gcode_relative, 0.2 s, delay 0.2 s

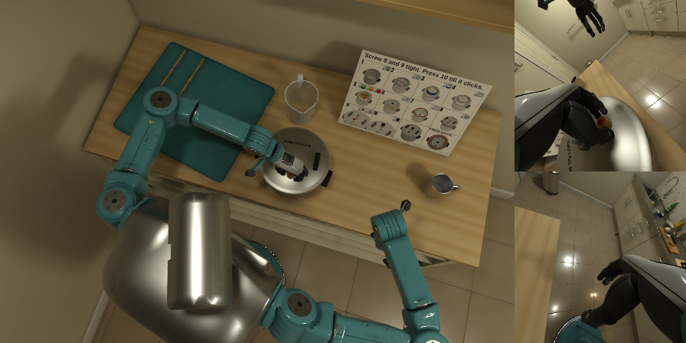R 330 -382 237, 14 27 -95, -41 -86 -30, 66, tips 15 7 124, 21 88 125, 4 88 125. L 402 -39 185, 0 1 -100, -27 96 1, 29, tips 15 -24 125, 24 -68 125, 7 -69 126. Base. Camera 60 -190 1395, 23 19 -95, 51 -86 -5

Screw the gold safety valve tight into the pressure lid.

T1 G91 G1 X0.0 Y0.0 Z0.0 A0.0 B0.0 C0.0 S65.9
T2 G91 G1 X0.5 Y-0.1 Z0.7 A-0.2 B0.2 C0.0 S29.4
